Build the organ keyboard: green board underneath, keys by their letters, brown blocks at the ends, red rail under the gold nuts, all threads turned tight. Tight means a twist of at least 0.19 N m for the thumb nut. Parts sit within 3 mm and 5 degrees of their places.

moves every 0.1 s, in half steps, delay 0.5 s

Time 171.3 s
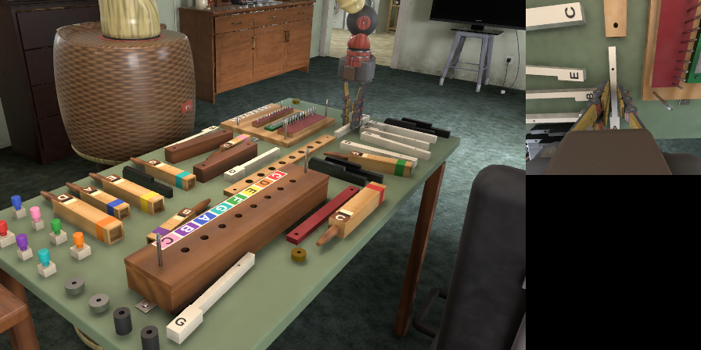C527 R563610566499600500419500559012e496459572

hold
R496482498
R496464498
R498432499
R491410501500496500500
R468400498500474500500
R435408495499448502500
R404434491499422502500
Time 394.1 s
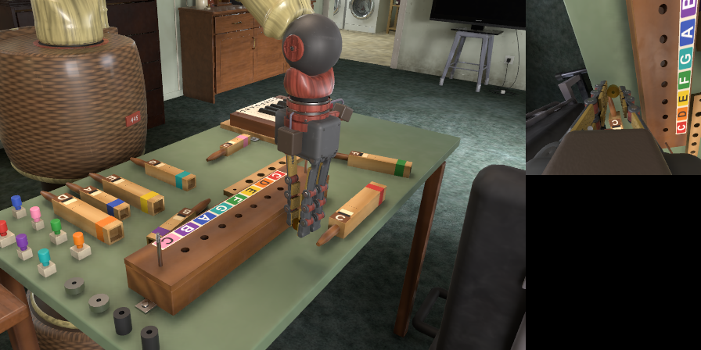C527 R516595414501600500424501565023e447472481

R503476640501396503500
R502480642501396503500
R502486642501394503500
R502490642502394501500
R502494642502394501500
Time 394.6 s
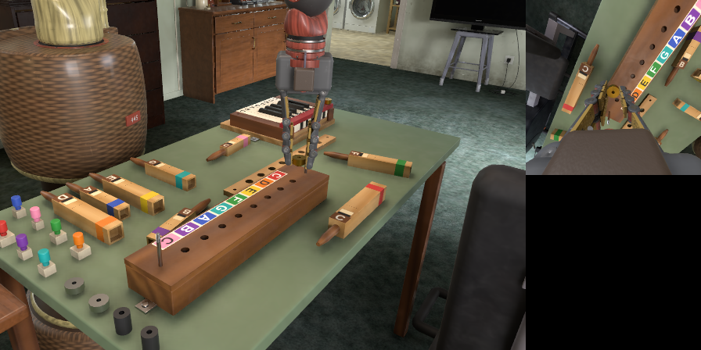C527 R516582446501600499401501489023e445450500

R503496640502394501500
R503502640501394503500
R503506640500396500500
R501512639500396500500
R500518636502398501500
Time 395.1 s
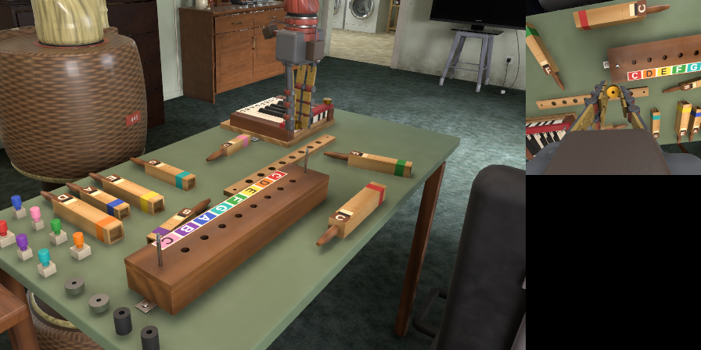C527 R516578481500600499447500415023e443439518

R501526628502402501500
R500534610502416501500
R501538587502434501500
R499536554502458501500
R500530526503478499500
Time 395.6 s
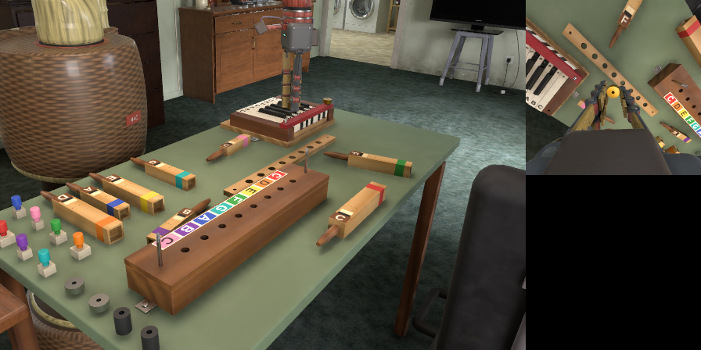C527 R516580516500600499535499406023e444435535

R497516507
R497504501501498498500
hold
R498496499
hold
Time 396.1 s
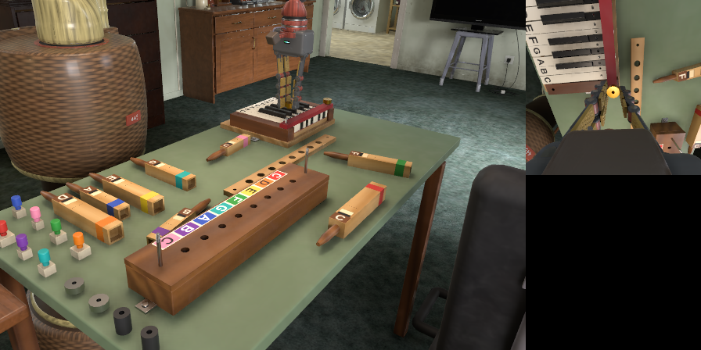C527 R516589538499600499581500441023e449440544

hold
hold
R498496495
R496496494
hold
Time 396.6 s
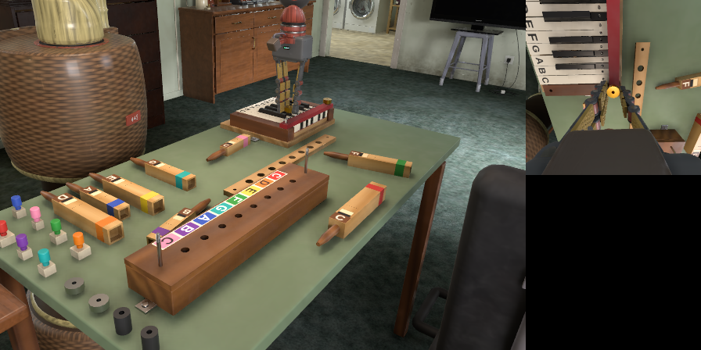C527 R516591539500600500582500443023e449440544

hold
hold
R495498496
R493500491
R489502485
R487506484
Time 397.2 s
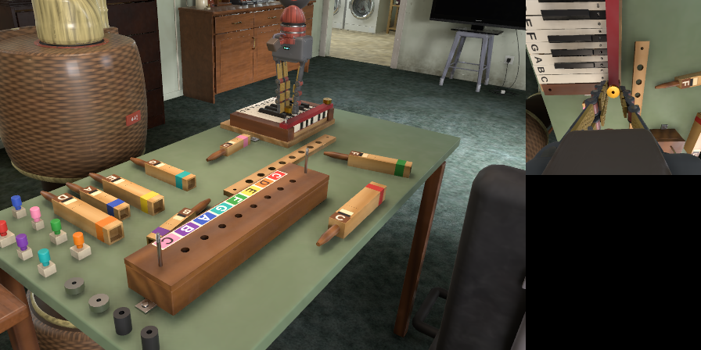C527 R516591538500600500582500443023e449440544

R489510489
R493512495
R498512499
R498512499
R498514499
R499508497
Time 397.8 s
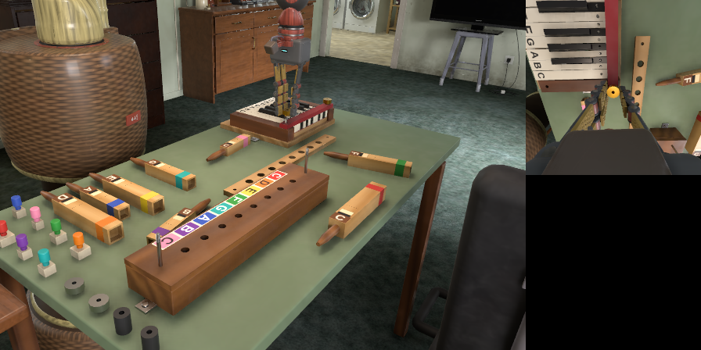C527 R514593535500600500582500443023e449440543

R499502497
hold
R499502497
hold
hold
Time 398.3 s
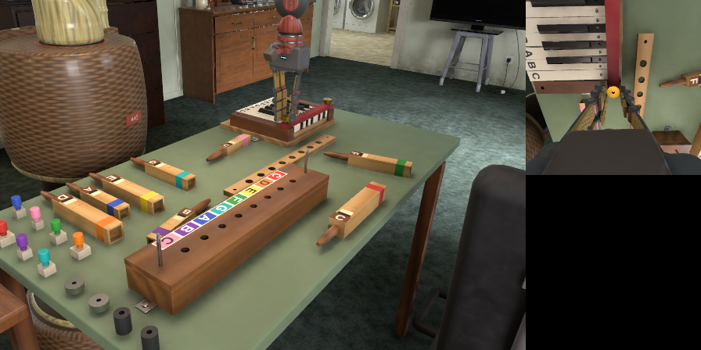C527 R514596535500600500582500443023e451443542

R497502497500550500490
R496502498500598500500
R496502498501626498500
R496502498501628498500
R496502498501630498500
R496502498500630500500
R496502498500630500500
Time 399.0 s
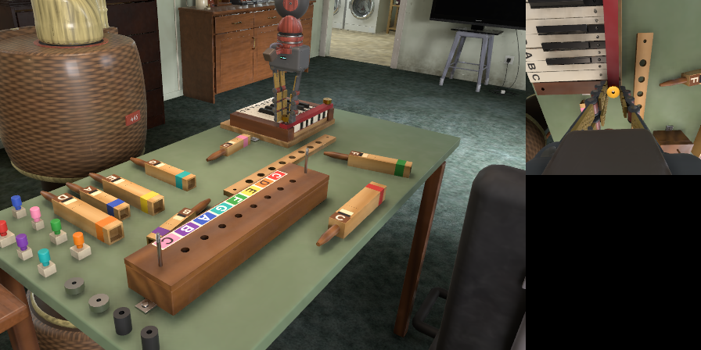C527 R514596535500600500568501427023e451443542

R496502498500628500500
R496502500501628498500
R496502500501628498500
R496502500503630499500
R496502500503630499500
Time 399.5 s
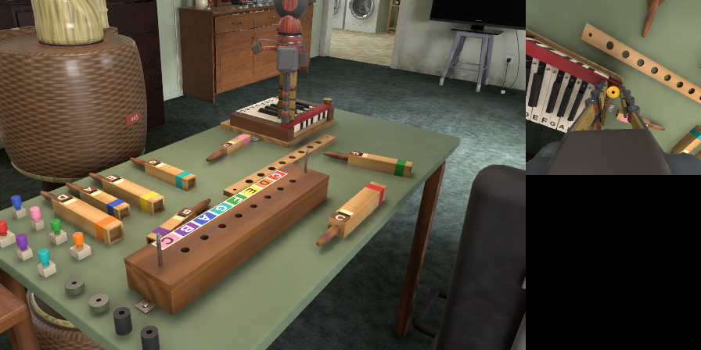C527 R514596535500600500466500406023e451443542

R498500499503630499500
R498500499500628500500
R498500499501628498500
R498500499501630498500
R498500499503630499500
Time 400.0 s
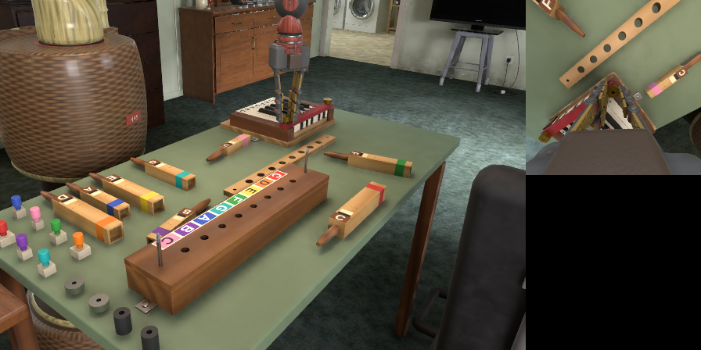C527 R514597536500600500401500489023e451443542

R498500499503620499510
R498500499501580498500
R498500499500534500500
hold
hold
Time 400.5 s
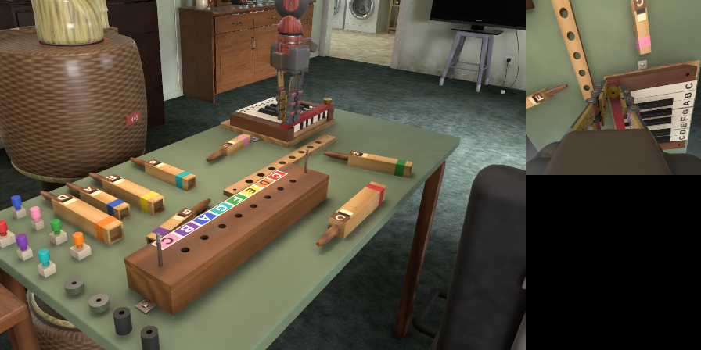C527 R514597536500600500446500584023e451443542

hold
R496496500501494498500
R496496500500454500500
R496496500500410500500
R497496501500384500500
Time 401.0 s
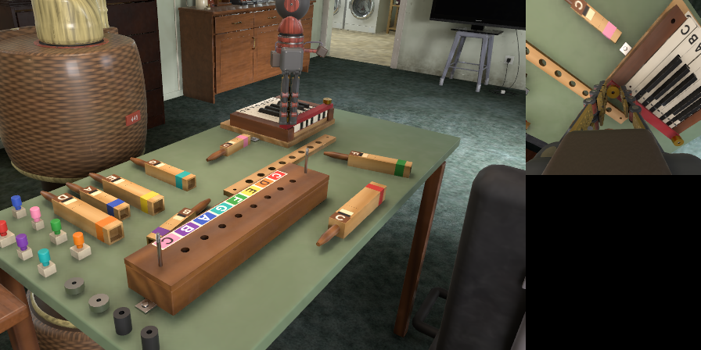C527 R514597536500600500489500599030e451444542

R496496500500380500500
R496496498498378499500
R494496498498378499500
R494496498499378502500
R494496498499378502500
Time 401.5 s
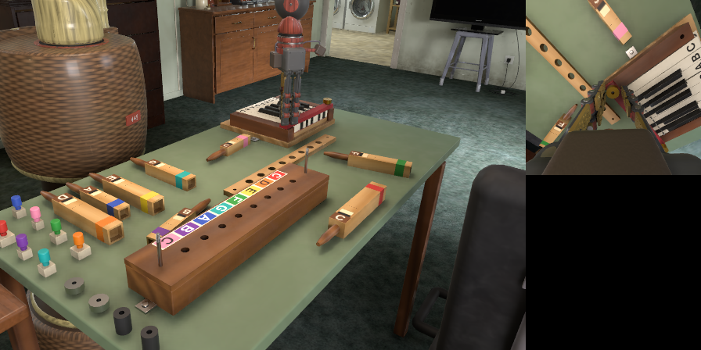C527 R514597536500600500451500587033e451443542

R497496497500378500500
R496496498500378500500
R496496498500378500500
R496496498498378499500
R499496497498380499500
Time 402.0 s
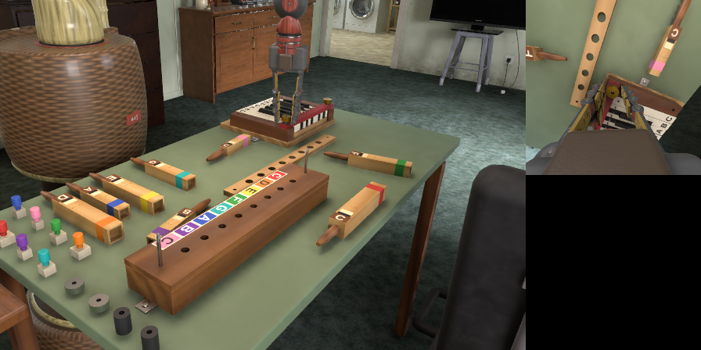C527 R514597536500600500400500500033e451443542

R499496497497380501500
R499496497499378502500
R499496497500378500500
R499496497500378500500
R499496497498378499500
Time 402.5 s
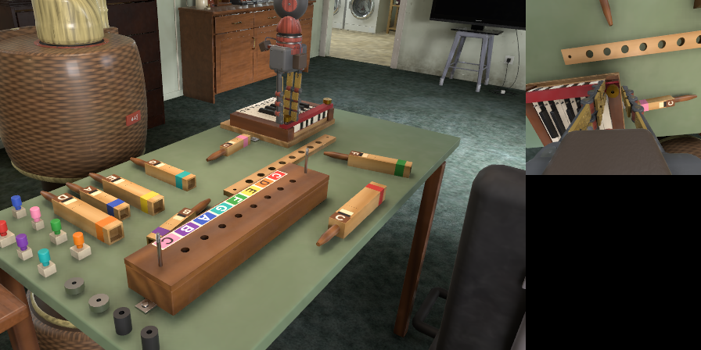C527 R513597535500600500451500413033e450443542

R501496498498378499500
R501496498500380500500
R500496500500380500500
R500496500498378499500
R500494500498378499500
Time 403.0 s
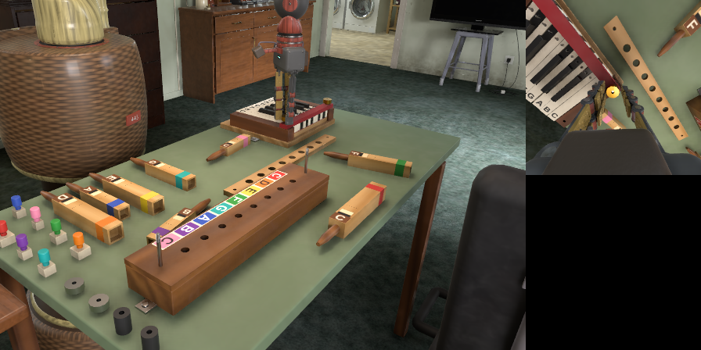C527 R514597535500600500543500410033e451443542

R497494501498378499500
R497496501500378500500
R497496501500386500482
R498496499500426500500
R498496499500470500500
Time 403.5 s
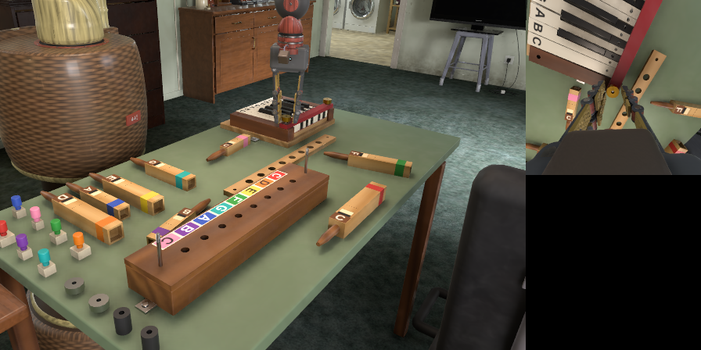C527 R514597535500600500600500493033e451443542

hold
hold
hold
hold
hold
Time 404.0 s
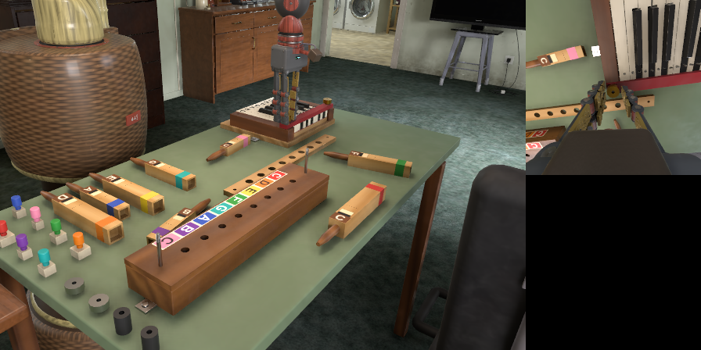C527 R514596535500600500564500576032e451443542

R498496499500546500500
R499496497500594500500
R499496497500620500500
R497496497501622498500
R497496497501622498500
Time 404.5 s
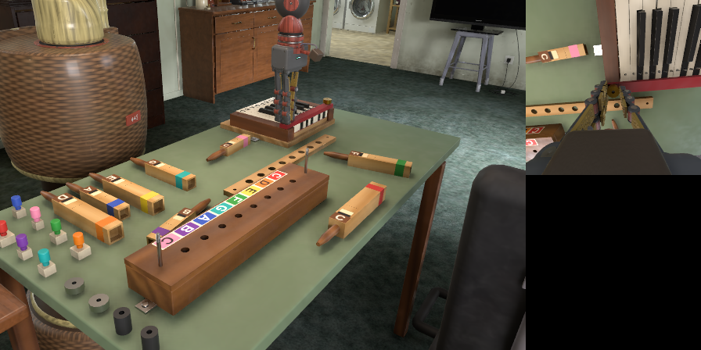C527 R514596535500600500563500578023e451443542

R497496497501622498500
R497496497500620500500
R497496497503620499500
R497496497501622498500
R497496497501622498500
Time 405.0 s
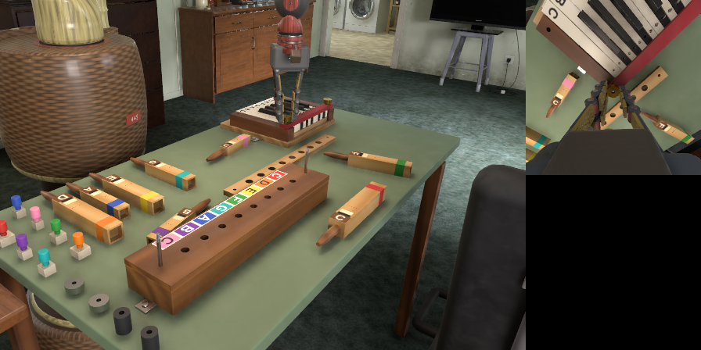C527 R514596535500600500600500495023e451443542

R496496498500622500500
R496496498501622498500
R496496498501622498500
R496496498503622499500
R496496498502622501500
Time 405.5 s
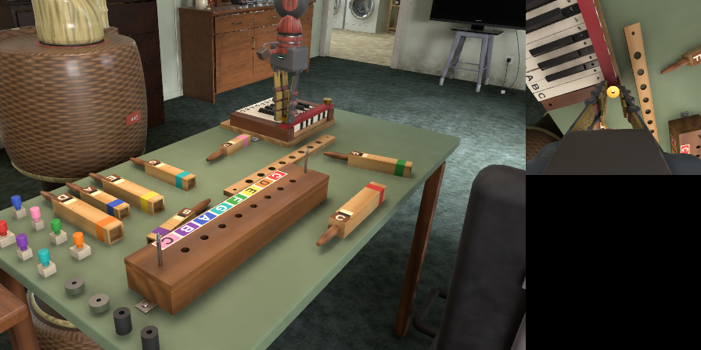C527 R514596535500600500545500411023e451443542

R496496498503622499500
R496496498501622498500
R496496498501622498500
R496496498500622500500
R498496499500622500500
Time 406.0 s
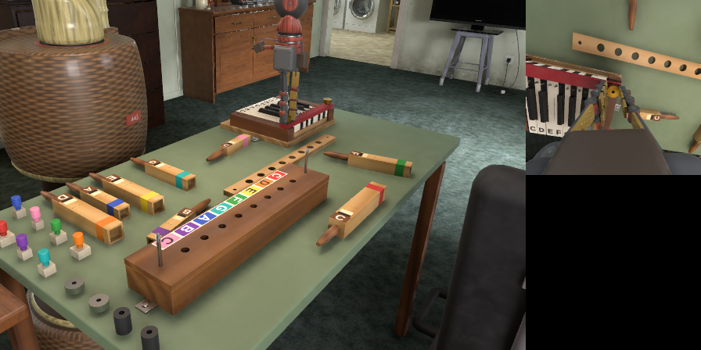C527 R514596535500600500445500417023e451443542

R498496499501622498500
R498496499501620498500
R498496499501620498500
R498496499501622498500
R498496499501622498500
